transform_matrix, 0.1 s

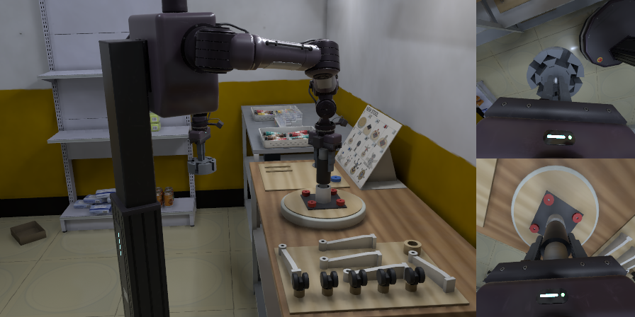R 546 -52 178, 0 -1 -100, 21 -98 0, 49. L 279 420 130, 0 0 -100, -73 -68 0, 9. Base. Camera -400 -1264 693, 43 85 -30, 89 -46 -3
right matrix: 0.978 0.207 -0.003 0.546 0.207 -0.978 -0.006 -0.052 -0.004 0.005 -1.000 0.178; gripper: 0.049
left matrix: 0.682 -0.731 -0.001 0.279 -0.731 -0.682 0.004 0.420 -0.003 -0.002 -1.000 0.130; gripper: 0.009
base: 0.000 0.000 0.000

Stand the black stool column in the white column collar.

right matrix: 0.978 0.208 -0.003 0.545 0.207 -0.978 -0.010 -0.053 -0.005 0.009 -1.000 0.176; gripper: 0.039
left matrix: 0.682 -0.731 -0.001 0.279 -0.731 -0.682 0.004 0.420 -0.003 -0.002 -1.000 0.131; gripper: 0.000
